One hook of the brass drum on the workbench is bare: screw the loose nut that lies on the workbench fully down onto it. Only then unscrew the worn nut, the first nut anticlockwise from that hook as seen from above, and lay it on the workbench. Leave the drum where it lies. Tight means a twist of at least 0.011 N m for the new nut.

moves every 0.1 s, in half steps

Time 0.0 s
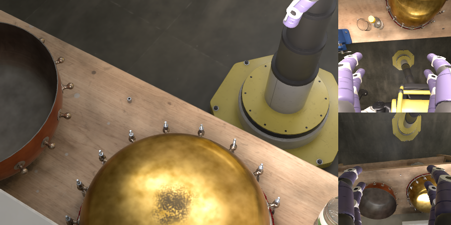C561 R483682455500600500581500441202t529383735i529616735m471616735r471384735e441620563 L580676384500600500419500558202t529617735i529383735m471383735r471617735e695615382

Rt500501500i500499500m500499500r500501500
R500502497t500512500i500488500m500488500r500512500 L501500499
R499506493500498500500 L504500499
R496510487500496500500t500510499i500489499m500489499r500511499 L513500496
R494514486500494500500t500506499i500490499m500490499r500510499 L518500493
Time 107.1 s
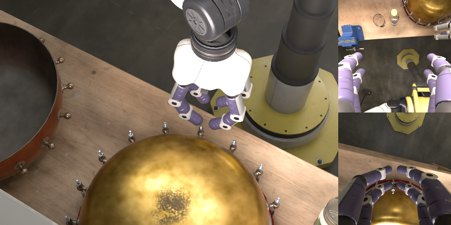C561 R522753394500600500596500471014t530480735i529520734m471519734r471480734e451655490 L608676373500600500419500559202t529617735i529383735m471383735r471617735e721627379

R503500480
R466498481
R471500472
R483500475
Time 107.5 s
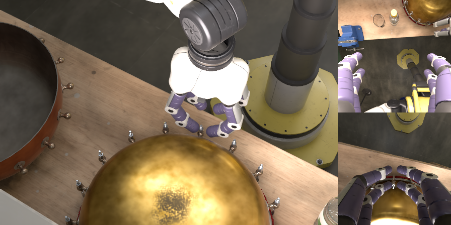C561 R517753389500600501596500470014t530480735i529520734m471520734r471479735e453657487 L608676373500600500419500559202t529617735i529383735m471383735r471617735e721627379

R479502493
R482500513e486492517 L499500501
R496498524
R500498528 L500500500
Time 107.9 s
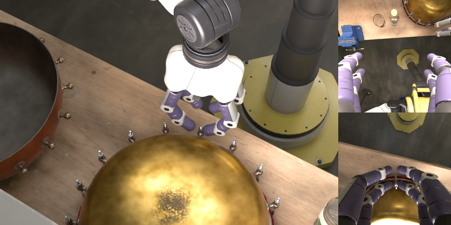C561 R515753392500600500596500471014t530480735i529520734m471522735r471480735e451656489 L608676372500600500419500559202t529617735i529383735m471383735r471617735e721627379

R489500528m500497500
R483500523
R486500517m500497499
R524500501m500497499e514492491
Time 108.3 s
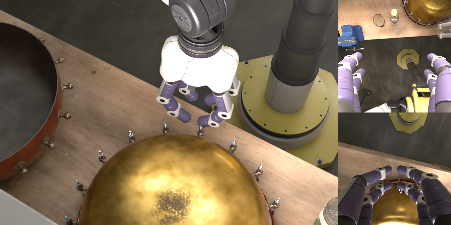C561 R513753396500600499596500471014t530480735i529520734m471519735r471480735e447656494 L608676373500600500419500559202t529617735i529383735m471383735r471617735e721627379

R572500481m500499499e546492458
R556500474m500501500e542496460
R500500480
R466498481
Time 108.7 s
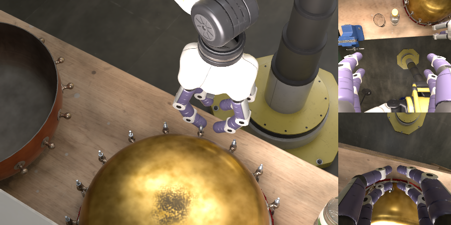C561 R520753392499600501596501471014t530480735i529520734m471520734r471480735e454655487 L609676373500600500419500558202t529617735i529383735m471383735r471617735e721627379

R473500471
R483500475
R479502493
R482500513
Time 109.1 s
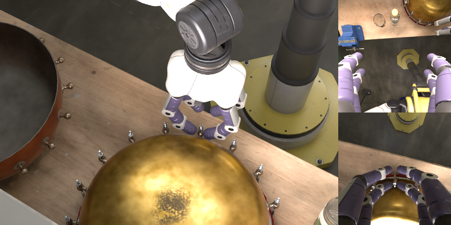C561 R515753389500600501596500471014t530480735i529520734m471520734r471480735e452657487 L609676372500600500419500558202t529617735i529383735m471383735r471617735e721627379

R497498525e489486520
R500498528
R490500527
R482500524m500497499
